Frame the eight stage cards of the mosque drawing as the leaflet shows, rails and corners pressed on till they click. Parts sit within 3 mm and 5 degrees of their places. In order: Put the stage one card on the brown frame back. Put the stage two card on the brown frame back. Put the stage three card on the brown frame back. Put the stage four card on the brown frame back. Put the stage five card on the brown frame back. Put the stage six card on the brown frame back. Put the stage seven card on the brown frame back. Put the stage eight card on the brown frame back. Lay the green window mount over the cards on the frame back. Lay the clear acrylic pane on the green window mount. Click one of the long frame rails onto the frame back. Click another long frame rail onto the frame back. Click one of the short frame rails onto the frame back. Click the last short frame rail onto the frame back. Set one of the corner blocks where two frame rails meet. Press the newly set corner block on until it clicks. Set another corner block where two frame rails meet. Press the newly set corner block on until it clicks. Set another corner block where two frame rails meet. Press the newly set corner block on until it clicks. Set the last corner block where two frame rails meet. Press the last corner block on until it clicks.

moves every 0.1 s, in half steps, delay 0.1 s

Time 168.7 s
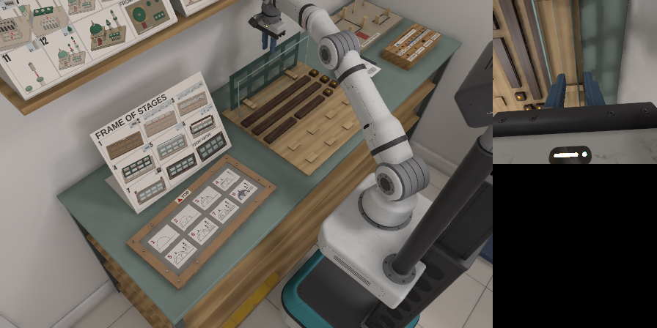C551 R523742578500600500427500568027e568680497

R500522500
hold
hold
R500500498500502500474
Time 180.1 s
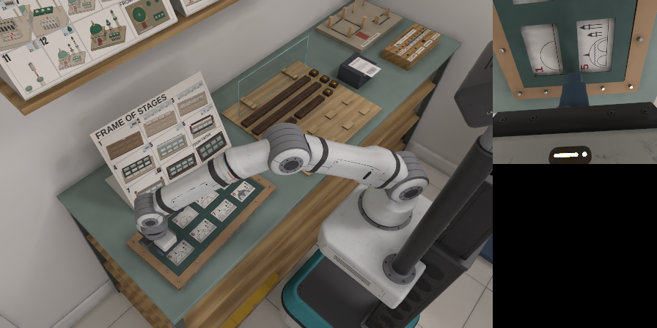C551 R443779384501600500579500439000e524679401

hold
hold
R500510500
R500518500
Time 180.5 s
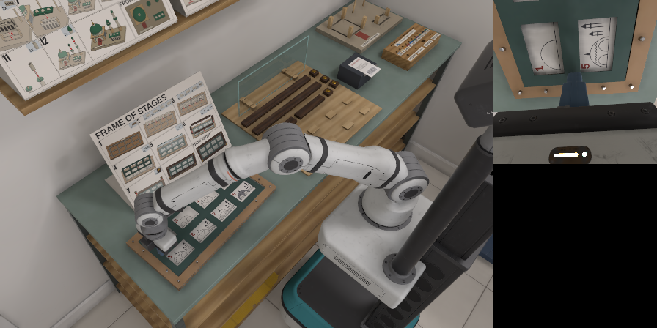C551 R443779384500600500579500439000e524679401

R500522500
R500518500
hold
hold
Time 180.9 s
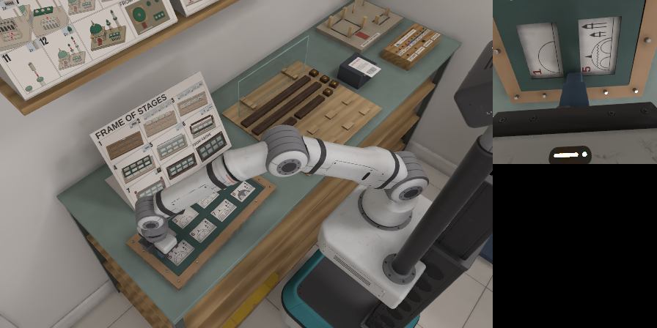C551 R443783384500600500579500439000e523681401

hold
R502502500
R504502502
hold
hold
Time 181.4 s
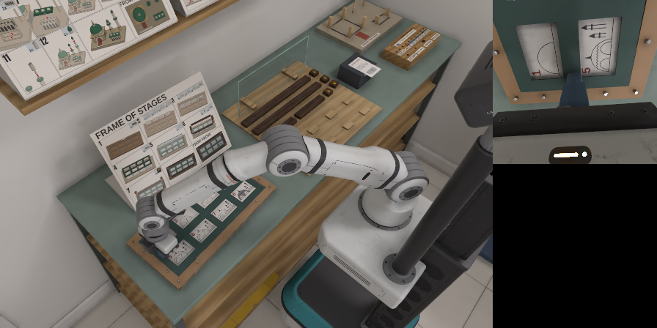C551 R443783385500600500579500439000e524681401

hold
R500494500
R500488500
R500474500
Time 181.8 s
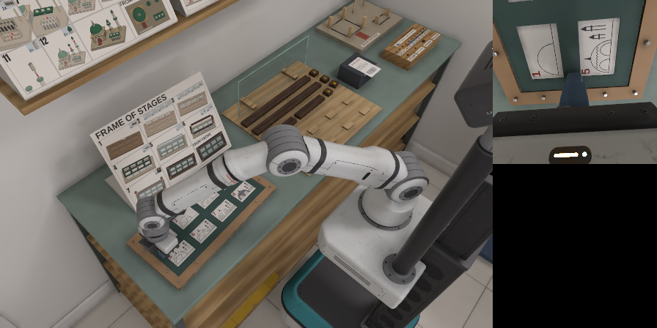C551 R443783385500600500579500439000e524681401

R502466500
R502474500
hold
R500500500
